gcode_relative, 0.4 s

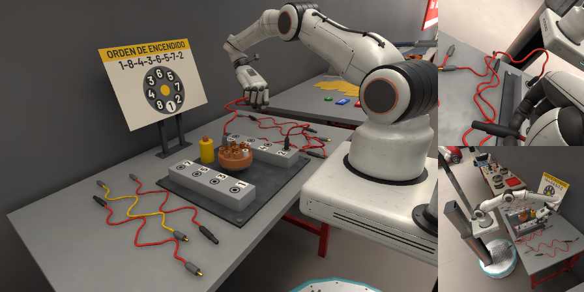R 607 -291 970, 7 0 -100, -95 31 -7, 0, tips 24 52 153, 26 82 155, 9 64 89, -14 60 80, -31 59 72. Base. Camera -5 645 1328, 61 -67 -43, -76 -64 -7

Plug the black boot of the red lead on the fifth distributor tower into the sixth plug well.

G91 G1 X11.9 Y35.8 Z49.0 A19.4 B-6.5 C-7.9 S0.0
